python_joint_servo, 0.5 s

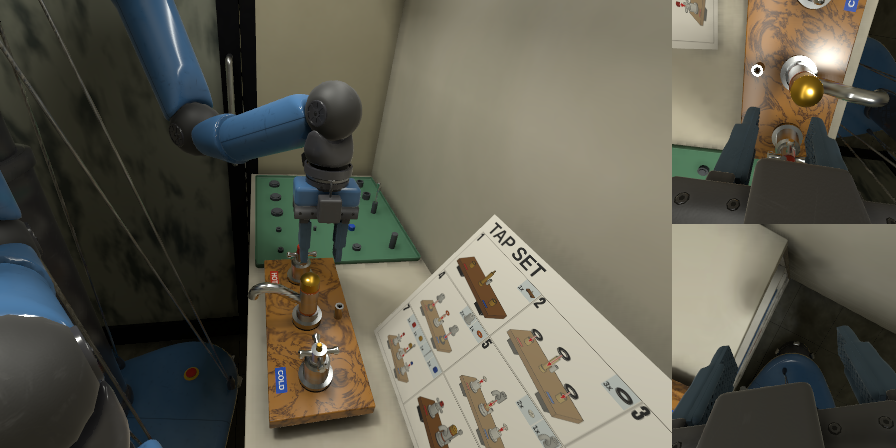R joints 43 -5 121 0 -102 0, 344 -463 132, 18 -16 -97, -68 -73 -1, 94. L joints -36 21 96 4 -113 -44, 457 -81 168, 1 -10 -100, -99 -14 0, 44. Torso joints 792. Base. Camera 433 -507 511, 8 83 -56, 99 -2 11
right.servo_j([0.758, -0.087, 2.117, 0.008, -1.780, -0.008])
right.gripper.move(0.094)
left.servo_j([-0.632, 0.366, 1.672, 0.078, -1.970, -0.769])
left.gripper.move(0.044)
torso.move(0.792)
base.move(0.000, 0.000, 0.000)

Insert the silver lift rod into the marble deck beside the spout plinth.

right.servo_j([0.757, -0.088, 2.118, 0.007, -1.780, -0.007])
left.servo_j([-0.390, 0.314, 1.723, 0.071, -1.971, -0.700])
left.gripper.move(0.028)
